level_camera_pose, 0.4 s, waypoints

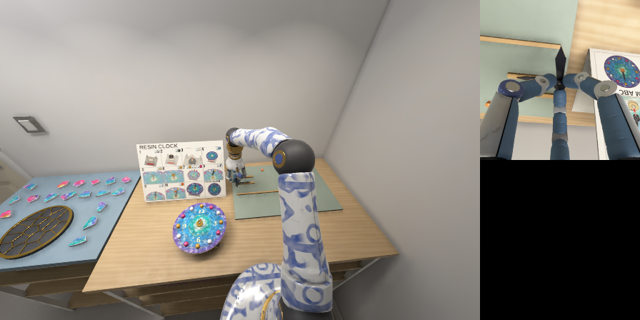R -22 595 569, 0 100 1, -95 0 31, 12, tips 0 -14 146, 11 6 146, -13 7 147. Base. Camera 703, 0 64 77, 100 0 0
R495649392500600501405500531012t500500500i500500500m500500500 B500500500

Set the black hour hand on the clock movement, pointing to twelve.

R489648383500600500435500576000t500504498i495497498m505497498
